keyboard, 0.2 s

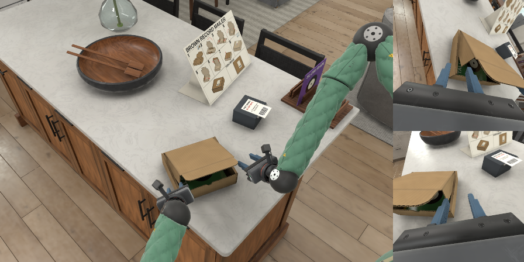R 182 1002 792, -43 50 75, 83 -12 55, 45. L -73 1011 675, -6 57 82, 90 -33 29, 36. Base. Camera 2049, 0 73 68, 100 0 0

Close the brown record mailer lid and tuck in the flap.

R> d4 r6 w9 k2 q8 l6 L> a1 r2 s1 k3 e3 l10
